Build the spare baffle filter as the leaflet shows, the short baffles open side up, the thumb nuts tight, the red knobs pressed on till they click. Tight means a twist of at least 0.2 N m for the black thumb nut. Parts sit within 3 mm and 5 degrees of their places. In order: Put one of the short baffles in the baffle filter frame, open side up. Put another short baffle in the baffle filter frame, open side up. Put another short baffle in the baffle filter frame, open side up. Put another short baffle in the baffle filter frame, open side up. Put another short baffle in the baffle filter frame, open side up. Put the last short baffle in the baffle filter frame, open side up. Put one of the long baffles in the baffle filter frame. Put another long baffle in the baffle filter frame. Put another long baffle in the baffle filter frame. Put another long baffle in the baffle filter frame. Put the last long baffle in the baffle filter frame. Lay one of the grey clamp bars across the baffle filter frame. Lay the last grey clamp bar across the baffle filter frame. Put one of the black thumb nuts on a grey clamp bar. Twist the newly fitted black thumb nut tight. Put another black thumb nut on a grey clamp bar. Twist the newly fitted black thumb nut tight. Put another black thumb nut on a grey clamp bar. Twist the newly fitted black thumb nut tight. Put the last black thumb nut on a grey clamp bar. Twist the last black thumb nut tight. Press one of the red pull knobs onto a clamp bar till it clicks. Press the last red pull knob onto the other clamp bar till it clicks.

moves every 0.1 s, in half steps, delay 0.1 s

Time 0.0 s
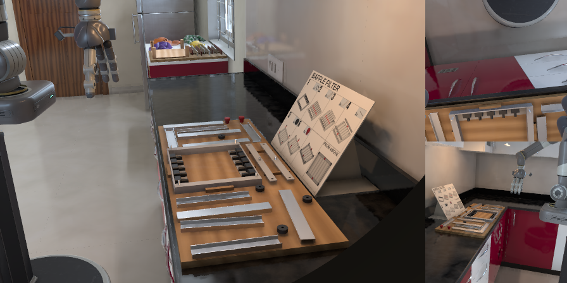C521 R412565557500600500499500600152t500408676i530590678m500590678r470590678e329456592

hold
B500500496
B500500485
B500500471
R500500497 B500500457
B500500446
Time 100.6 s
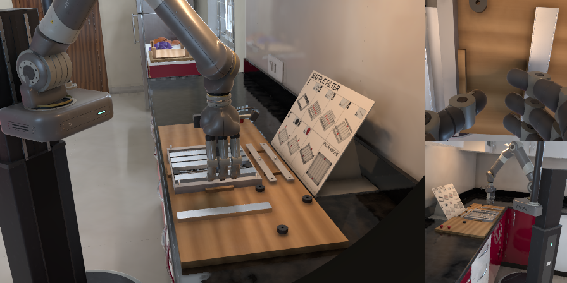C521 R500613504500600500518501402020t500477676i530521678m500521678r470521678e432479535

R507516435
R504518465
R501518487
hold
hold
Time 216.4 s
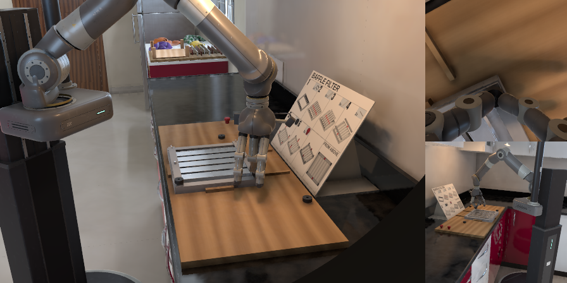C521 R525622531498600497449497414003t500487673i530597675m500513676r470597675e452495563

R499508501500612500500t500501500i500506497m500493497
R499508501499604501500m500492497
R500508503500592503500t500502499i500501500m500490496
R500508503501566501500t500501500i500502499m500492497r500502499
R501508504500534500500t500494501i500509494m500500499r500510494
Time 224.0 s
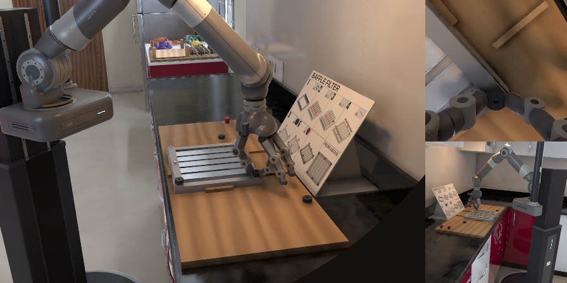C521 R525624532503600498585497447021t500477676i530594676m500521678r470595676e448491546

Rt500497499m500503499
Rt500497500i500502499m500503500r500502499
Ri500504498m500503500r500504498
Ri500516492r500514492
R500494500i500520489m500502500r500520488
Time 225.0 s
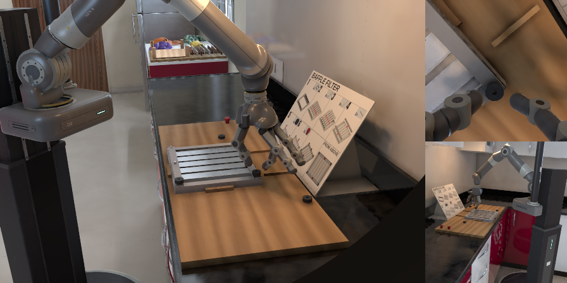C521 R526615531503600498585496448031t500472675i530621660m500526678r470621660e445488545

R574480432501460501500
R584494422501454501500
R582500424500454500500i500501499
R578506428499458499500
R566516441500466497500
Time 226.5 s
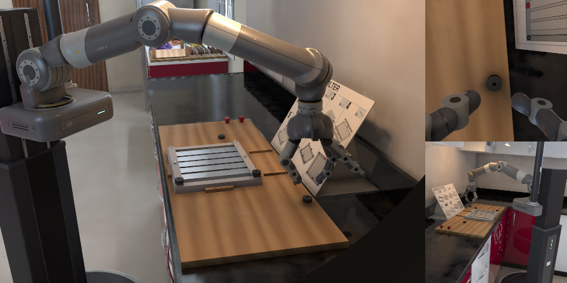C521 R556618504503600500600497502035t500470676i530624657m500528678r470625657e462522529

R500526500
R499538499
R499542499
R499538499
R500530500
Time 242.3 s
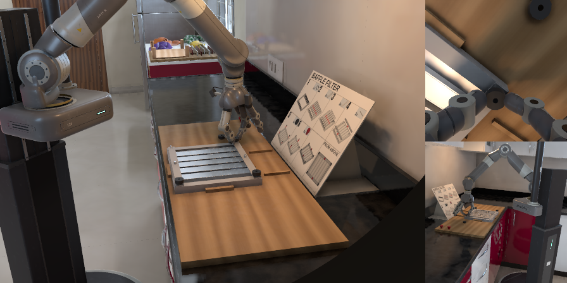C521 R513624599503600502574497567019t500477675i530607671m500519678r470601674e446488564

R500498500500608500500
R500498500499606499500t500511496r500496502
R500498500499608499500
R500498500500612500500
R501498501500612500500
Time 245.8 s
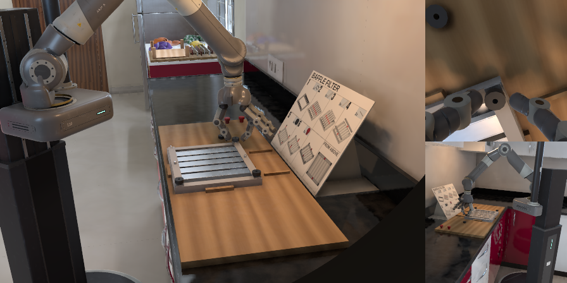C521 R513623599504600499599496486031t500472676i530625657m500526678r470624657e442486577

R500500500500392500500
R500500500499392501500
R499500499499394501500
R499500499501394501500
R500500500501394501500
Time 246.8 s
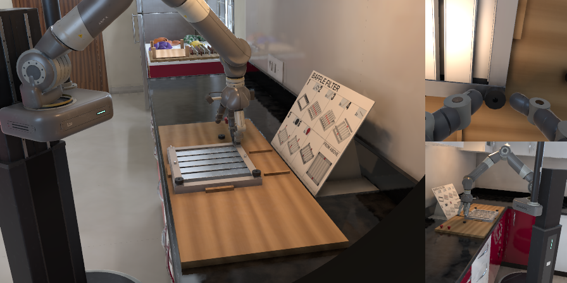C521 R513623599499600503467497594031t500472676i530625657m500526678r470624657e450492554

R500500500500400500500
R500500500500406500500
R500500500499418501500t500502500m500497500
R500500500499446501500t500505500m500495500
R499500501500476500500m500495500
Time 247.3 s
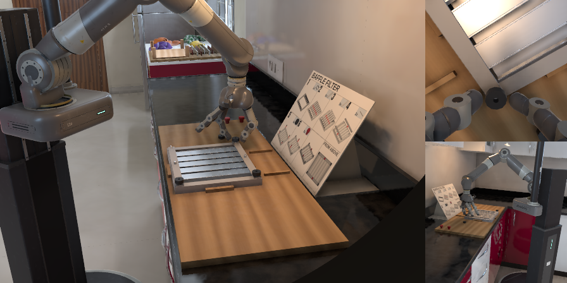C521 R513623599497600501406496533027t500473676i530625657m500524678r470624657e453497548

Rt500505500m500494500
R500500500500500500500t500505500m500494500
Rt500501500m500497499
Rt500505498i500496503m500491496r500497503
R499500499500502500500t500509496i500493506m500485493r500493506
R500500500500530500500t500511496i500493506m500482493r500493506
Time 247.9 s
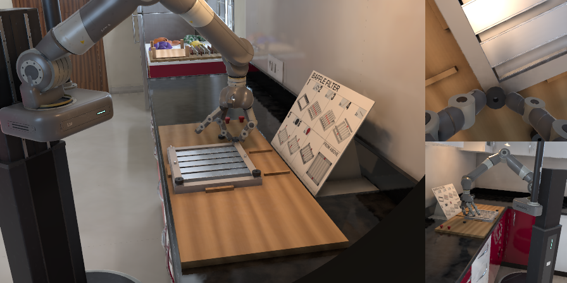C521 R513623599497600501405497530020t500477676i530622659m500520678r470623658e453497547

R500500500500568500500t500512496i500492506r500492506
R500500500500592500500t500511496i500492506r500492506e488480527
R500498500500600500500i500492506r500492506
R500498500500602500500i500492505r500492505
R500498500501602499500i500492505r500492505
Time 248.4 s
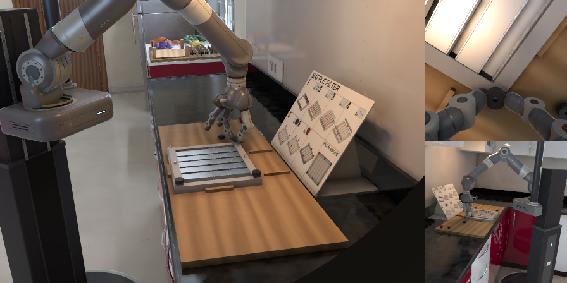C521 R513624599498600503441497581019t500477675i530612667m500519678r470612667e451493552

R500498500501602499500i500492505r500493504
R500498500500602500500i500492505r500492504
R500498500500604500500
R500498500500606500500r500494503
R499498501500608500500r500494503
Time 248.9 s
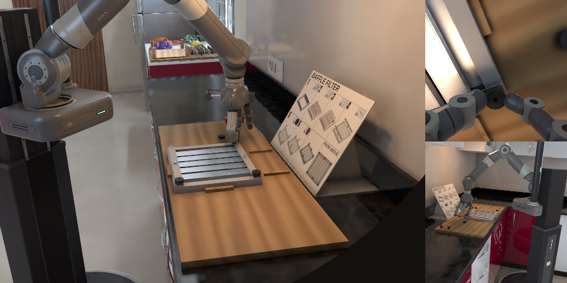C521 R513623599502600503545496589019t500477675i530600674m500519678r470600674e446488563

R499498501500608500500
R500498500500608500500
R500498500500606500500
R501498501500606500500
R501498501499610499500
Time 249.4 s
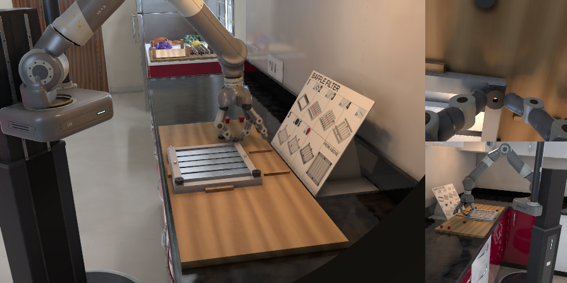C521 R513624599503600500600497507019t500477675i530599675m500519678r470595676e443486575

R501498501499612499500e484500557
R501498501500612500500
R501498501500612500500
R501498501499614499500
R501498501499614499500
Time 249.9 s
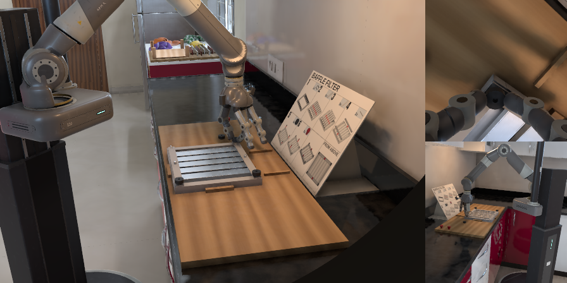C521 R513624599501600498562497421019t500477675i530599675m500519678r470595676e441487586

R501498501500612500500
R501498501500612500500
R501498501499612499500
R501498501499612499500
R500498500500600500500
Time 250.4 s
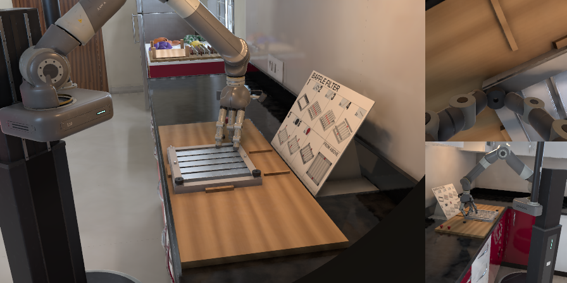C521 R512624599498600497449496414019t500478675i530599675m500520678r470595676e437492600

R500498500500582500500t500509497m500486495
R500498500500552500500t500503499m500494498
R500498500500522500500t500499500m500501500
Rt500498500m500502500
R500498500t500496500m500502500
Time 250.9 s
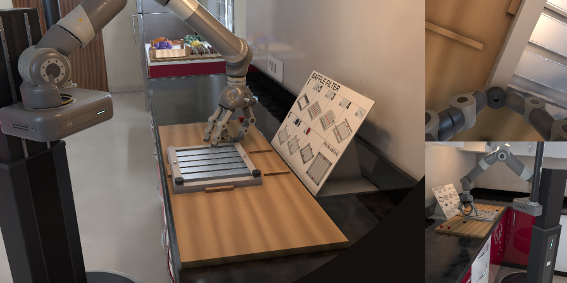C521 R513624599497600499412496452021t500477676i530599675m500521679r470595676e437494604

Rt500495500m500503500
R499500499500500500500t500497500m500503499
Ri500503498r500504498
R500500500500496500500t500499500i500514491m500502500r500516491
R500500500500466500500i500516490r500522487
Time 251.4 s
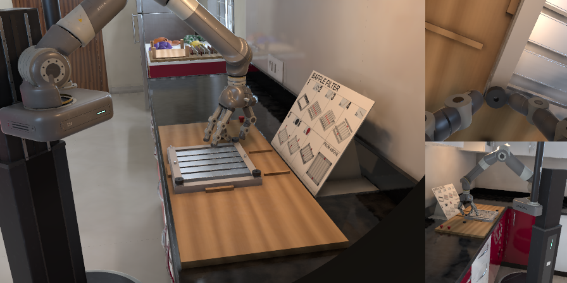C521 R513623599497600498413496452029t500473676i530600674m500525678r470597676e436494604

R500500497500430500500i500516489m500501500r500521486
R500500497500404500500i500513490r500515489
R499500499500392500500i500510492r500509493
R500500500500388500500r500505496
R500498500500386500500r500502498
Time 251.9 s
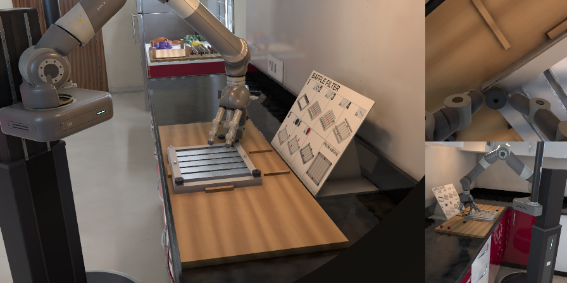C521 R513624599499600496473496404031t500472676i530623659m500526678r470623658e438490595

R499500499500388500500i500501499
R500500500500388500500r500501499
R500500500500388500500r500504496
R499500499501388501500
R499498499501388501500r500504497
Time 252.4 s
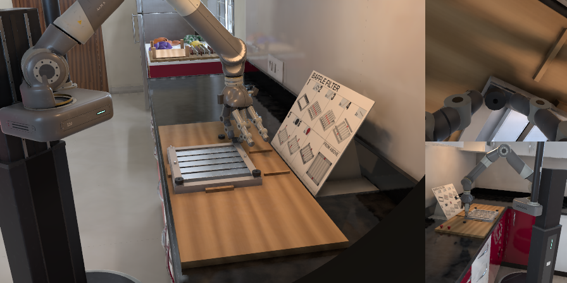C521 R513624599503600497573496432031t500472676i530625657m500526678r470622659e441487583

R500498500500388500500
R500500500500390500500r500502498
R499500499500392500500
R500500497501392501500
R500500500501392501500
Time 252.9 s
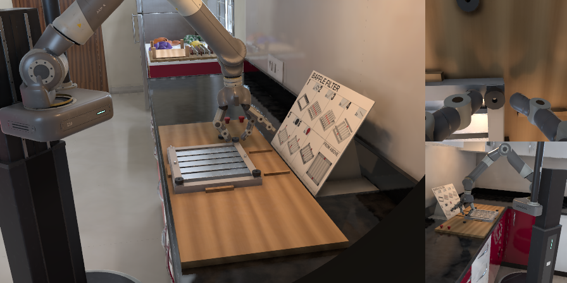C521 R513623599504600500598496521031t500472676i530625657m500526678r470625657e443486573

R500502500500394500500
R500502500500394500500
R499500499499396501500
R500500497500396500500
R500500500500396500500
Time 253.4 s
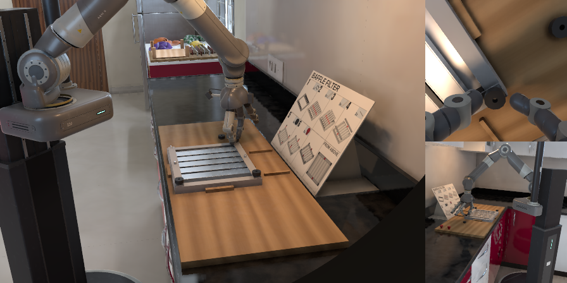C521 R513624599501600503531497595031t500472676i530625657m500526678r470625657e447489561

R500500500500398500500
R500500500500398500500
R500500500500398500500
R500500500499400501500
R500500500499410501500
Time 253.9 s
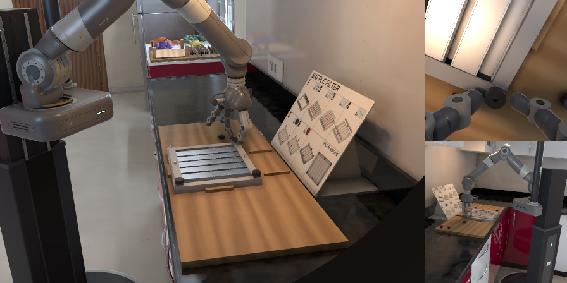C521 R513623599498600503437497578031t500472676i530625657m500526678r470625657e451493552

R500500500500422500500t500504500m500496500
R500500500500452500500m500495500
R500500500500482500500t500504500
R499500501500496500500t500504500m500495500
Rt500504500m500495500
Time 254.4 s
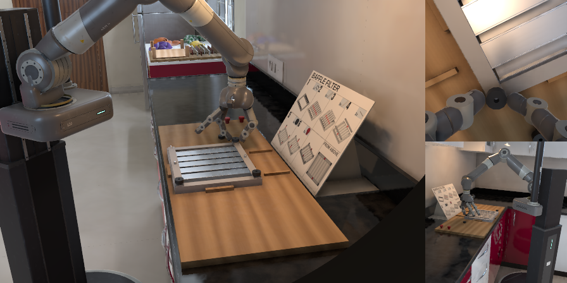C521 R513623599497600501405497530024t500475676i530625657m500523678r470625657e453496548

Rt500501500m500499500
Rt500504498i500497502m500493497r500497503
R500500500500506500500t500508497i500493506m500487495r500493506
R500500500500538500500t500511496i500493506m500483493r500493506
R500500500500574500500i500492506r500492506
R500500500500592500500t500511496i500492506m500484494r500492506
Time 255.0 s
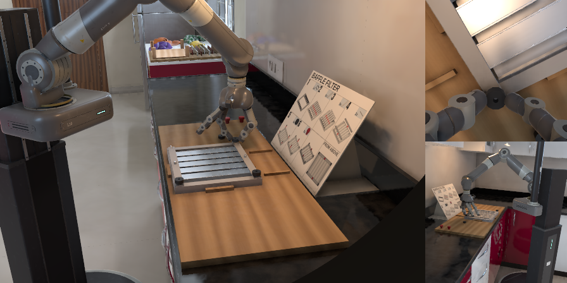C521 R513624599497600501413497549019t500477675i530619662m500520677r470619662e452495550

R500498500500600500500i500492506r500492506
R500498500501604499500i500492505r500492505
R500500500501602499500i500492505r500492505
R500500500500602500500i500492505m500484494r500492505
R500498500500602500500i500492505r500492505
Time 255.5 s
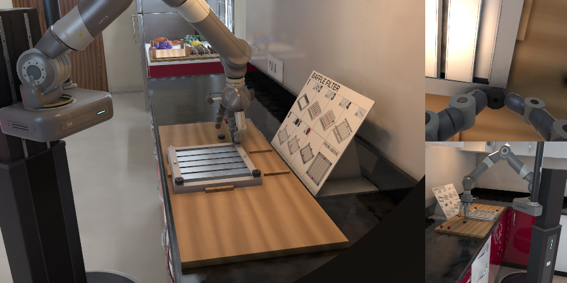C521 R513624599500600503481497598019t500477675i530607670m500520677r470608670e449491556

R500498500500604500500i500492504r500492504
R500498500500606500500
R500498500500606500500
R500498500500608500500i500497501r500496501
R500498500500608500500
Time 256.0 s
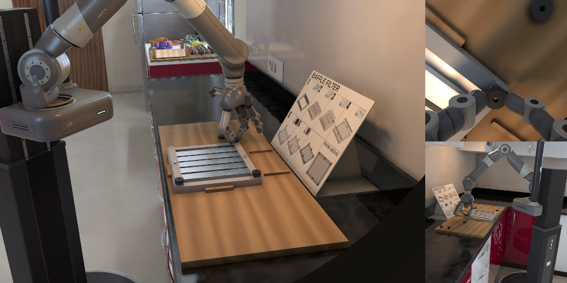C521 R513624599502600502573497568019t500477675i530597675m500520677r470598675e446487566

R500498500500606500500
R500498500499608499500
R500498500499610499500
R501498501500612500500
R500498500501614499500
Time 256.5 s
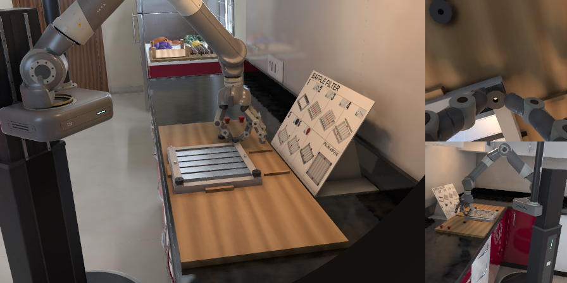C521 R513624599503600499596497471019t500477675i530595676m500519677r470594676e442486578

R500498500499612499500
R501498501499612499500
R501498501500614500500
R500498500500612500500
R500498500500612500500
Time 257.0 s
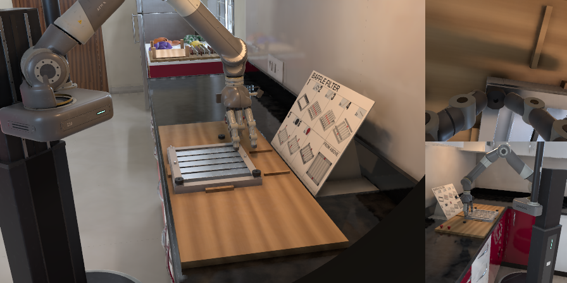C521 R513624599500600497518497402019t500478675i530595676m500520678r470594676e440489591

R500498500499614499500
R500498500499610499500
R500498500500596500500
R500498500500576500500t500508498m500488496
R500498500500544500500t500502499m500496499
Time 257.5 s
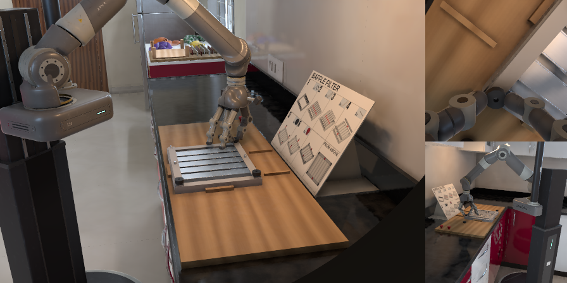C521 R513624599497600498420497441019t500478675i530595676m500520678r470594676e437493603

R500498500500518500500t500499500m500501500
Rt500497500m500502500
Rt500496500m500503499
Rt500496500
Rt500498500i500502499m500503500r500502499
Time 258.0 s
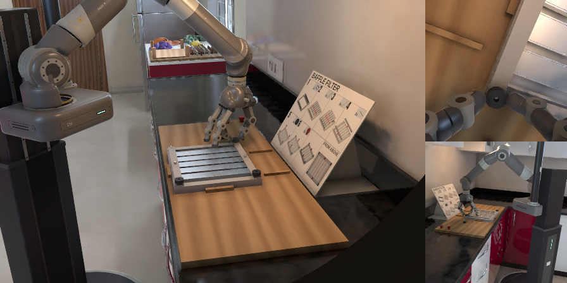C521 R513623599497600499412496453025t500475675i530595676m500523678r470594676e437494603

R500500500500492500500t500498500i500513493r500513494
R500500500500460500500i500517491r500517491
R499500499500428500500i500516490r500520488
R500500497500408500500i500515489m500501500r500518488
R499500499500398500500t500499500i500513490
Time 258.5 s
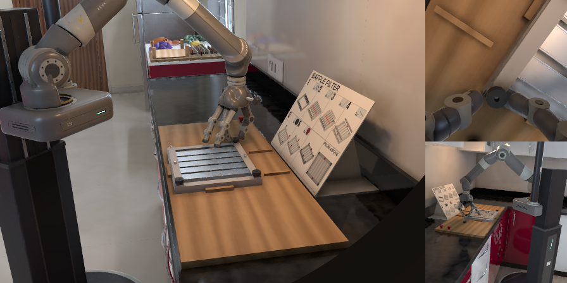C521 R513624599497600498430496429030t500472676i530610668m500525678r470610668e437492601

R500500500500394500500i500509493r500508494
R500498500500394500500i500505496
R500498500500396500500i500503498r500502498
R500498500500396500500
R499500499500394500500r500502498
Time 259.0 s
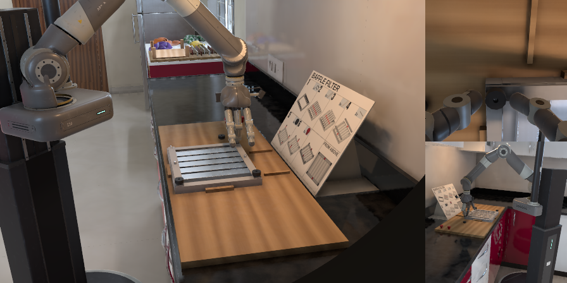C521 R513623599501600496532496405031t500472676i530625657m500526678r470623659e440488588

R499500499501394501500r500503497
R500500500501396501500
R500500500500396500500
R500500500500394500500
R499500499500394500500
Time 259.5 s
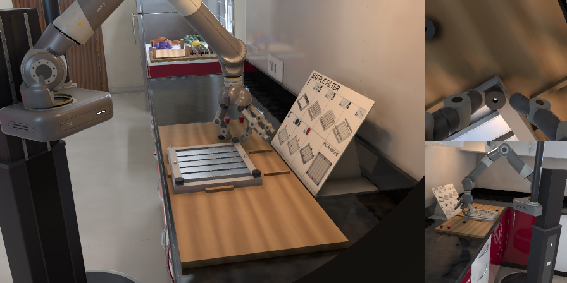C521 R513624599503600499595496468031t500471676i530625657m500526678r470622659e442486579

R499500499500396500500
R500500500501396501500
R500500500500394503500
R500500497500394500500
R499500499500396500500
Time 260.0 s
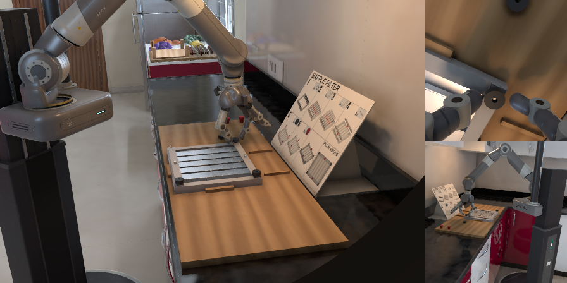C521 R513624600502600502569497572031t500471676i530625657m500526678r470622659e446488564

R499500499500398500500
R501500501500410500500
R503500500500428500500t500504500m500495500r500502498
R500500500500458500500
R499500499500484500500t500504500m500495500
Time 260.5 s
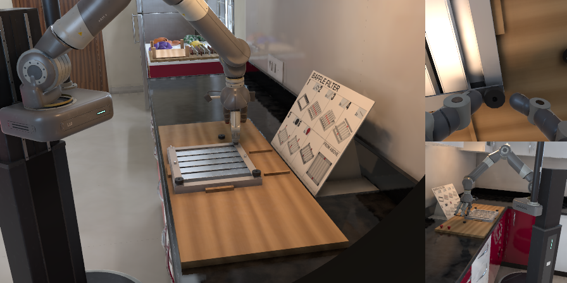C521 R513623599500600503493497600028t500473676i530625657m500524678r470622660e449491556

Rt500504500m500495500r500503497
R500500500t500504500m500495500
Rt500501500m500499500
Rt500506498i500498502m500491496r500502498
R500500500500508500500t500511496i500494505m500482493r500498501
R500500500500540500500t500515494i500491508m500477490r500495504
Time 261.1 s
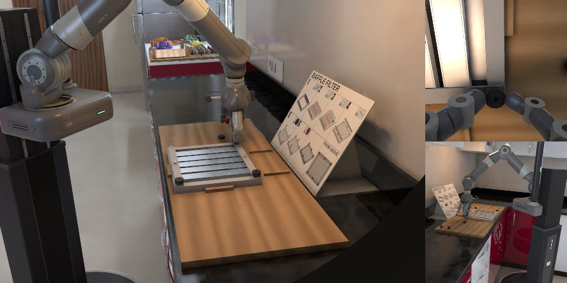C521 R513623599500600504491497600020t500476676i530624658m500520678r470620661e449491556

R500500500500572500500i500492507r500493505
R500500500500592500500t500515495i500492506m500478491r500495504
R500500500500602500500i500492506r500497502
R500500500500606500500i500494504r500499500
R499500501500606500500
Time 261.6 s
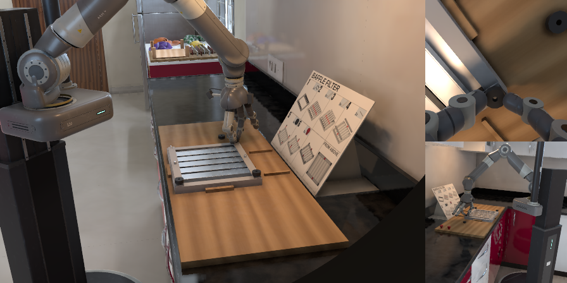C521 R513624599502600502564497577018t500477675i530609669m500518677r470608670e446488565

R499500501500606500500
R500500500500606500500
R499500501501606499500
R499500501501604499500
R501500501500604500500
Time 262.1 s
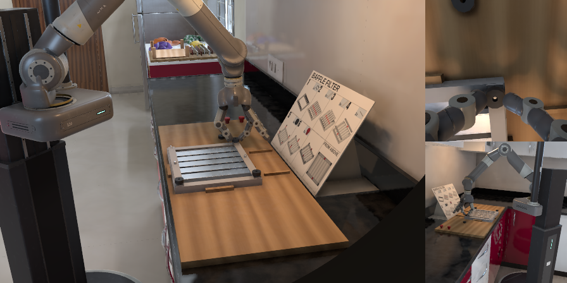C521 R513624599503600500600497496018t500477675i530604673m500518677r470602674e443486575

R501500501500606500500
R501500501500606500500
R501500501500606500500
R500502500500606500500e488512553
R499502501499606499500t500509496m500485494
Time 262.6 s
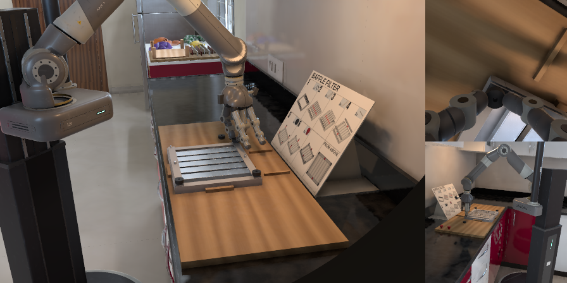C521 R513623599501600498549497413016t500478675i530604673m500518677r470602674e440487586

R499502501497606500500t500505498i500507495m500491497r500509494
R500504500499606501500t500501500i500510493m500496499r500511492
R499508501501606501500i500511492m500497499r500513491
R496508504500604500500t500500501i500511492m500496499
R496508504500590500500t500501500i500508494
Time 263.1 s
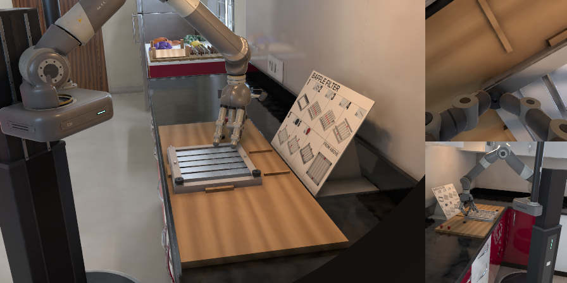C521 R513622599498600497442497418010t500481674i530609670m500514676r470609669e437492601

R496508504501572501500
R497510506501544501500t500498500i500507494m500499500r500505496
R499510507500518500500t500493501i500508493m500506502r500509493
Rt500491501i500507494m500511502
R496510507t500492501m500512502r500506495
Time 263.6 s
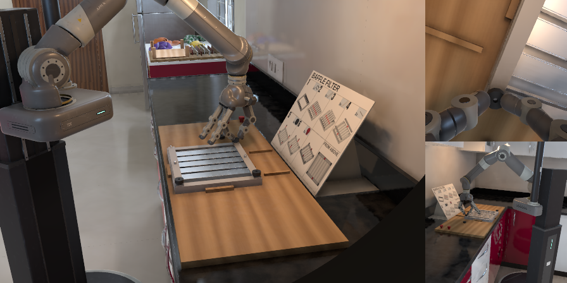C521 R513622598497600498412497453015t500478675i530613667m500516676r470616664e436494605

Rm500512503r500505496
Rm500506502r500505496
Rm500501500
Rm500498500
R499498499
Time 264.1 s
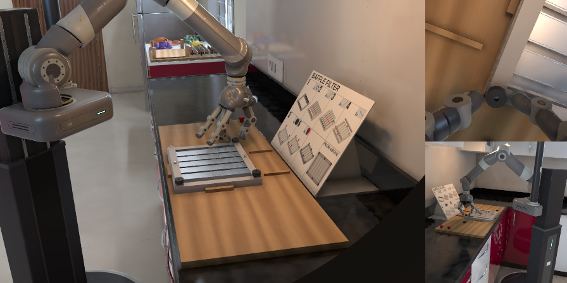C521 R513624599497600498412497453033t500472676i530613667m500528679r470624658e436494605

R500498497r500502498
hold
hold
Rr500503497
hold
R499500499500476500500
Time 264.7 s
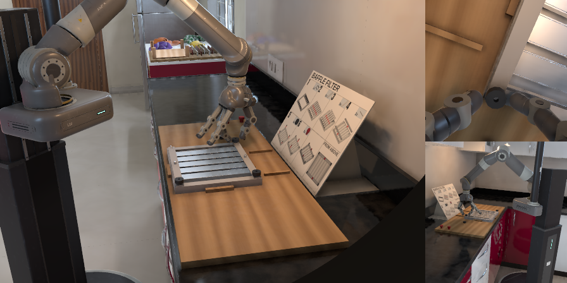C521 R513623599497600498412497453031t500472676i530613667m500526678r470622659e436494605

R500500500500440500500
R500500500500412500500
R500500500500398500500
R499500499500392500500
R500498500500390500500
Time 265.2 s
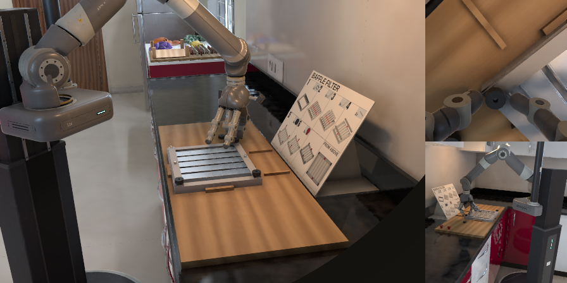C521 R513624599499600496465496407031t500472676i530613667m500526678r470622659e438490596

R500498500500388500500
R500500500500390500500
R499500499499390501500
R499500499500390503500
R500498500501390501500
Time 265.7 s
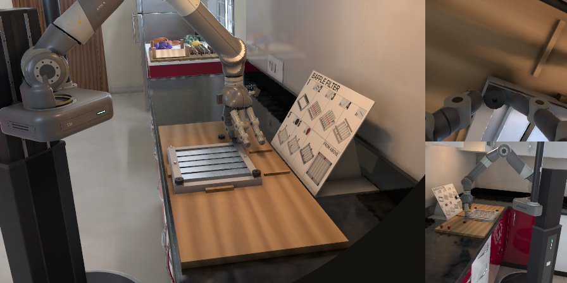C521 R513624599502600497565496425031t500472676i530613667m500526678r470622659e441487585

R500500500500390500500
R500502500500390500500
R500502500501390501500
R500504497501390501500
R500504497500392500500
